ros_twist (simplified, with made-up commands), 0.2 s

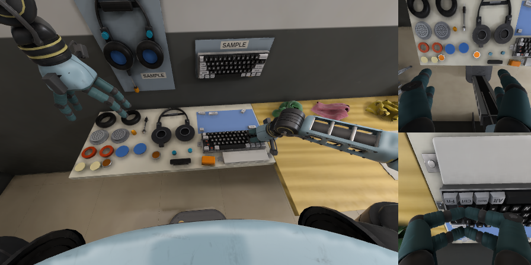R 438 -300 35, 35 0 -94, 1 100 1, 0, tips 18 -6 108, 19 7 108, -19 6 109, -19 -6 109. L 397 239 302, 0 0 -100, 0 -100 0, 112, tips 19 66 131, 19 -66 131, -19 -66 131, -19 66 131. Camera 125 -6 557, 57 -4 -82, -8 -100 0

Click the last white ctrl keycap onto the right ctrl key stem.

right_twist: {linear: {x: 0.185, y: -0.018, z: 0.014}, angular: {x: -0.01, y: -0.10, z: -0.60}}
right_gripper: {position: 0.006}
right_thumb: {thumb_x: 0.000, thumb_y: -0.040, thumb_z: 0.011}
right_index: {index_x: 0.000, index_y: 0.036, index_z: 0.011}
right_middle: {middle_x: 0.000, middle_y: 0.041, middle_z: 0.015}
right_ring: {ring_x: 0.000, ring_y: -0.045, ring_z: 0.015}
left_twist: {linear: {x: -0.004, y: -0.001, z: 0.002}, angular: {x: 0.00, y: 0.00, z: 0.00}}
left_gripper: {position: 0.112}
left_thumb: {thumb_x: 0.000, thumb_y: 0.000, thumb_z: 0.000}
left_index: {index_x: 0.000, index_y: 0.000, index_z: 0.000}
left_middle: {middle_x: 0.000, middle_y: 0.000, middle_z: 0.000}
left_ring: {ring_x: 0.000, ring_y: 0.000, ring_z: 0.000}
